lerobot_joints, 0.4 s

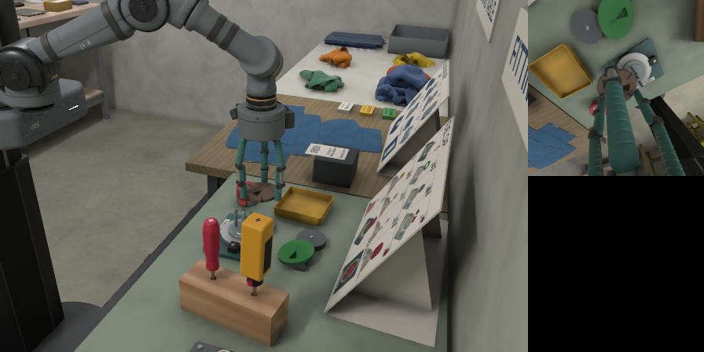R joints 21 -39 56 67 -18 65 -12, 666 86 113, 3 1 -100, 20 -98 0, 74. Torso joints 816. Base. Camera 959 -800 646, -27 84 -47, 95 33 3
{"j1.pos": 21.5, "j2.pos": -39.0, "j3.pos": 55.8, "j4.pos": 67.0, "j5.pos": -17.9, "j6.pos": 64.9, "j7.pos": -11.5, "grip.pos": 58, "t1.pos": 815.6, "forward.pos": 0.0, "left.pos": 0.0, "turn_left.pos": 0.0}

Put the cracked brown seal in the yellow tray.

{"j1.pos": 7.5, "j2.pos": -29.3, "j3.pos": 65.2, "j4.pos": 49.5, "j5.pos": -20.0, "j6.pos": 69.5, "j7.pos": -8.1, "grip.pos": 57, "t1.pos": 815.7, "forward.pos": 0.0, "left.pos": 0.1, "turn_left.pos": 0.0}
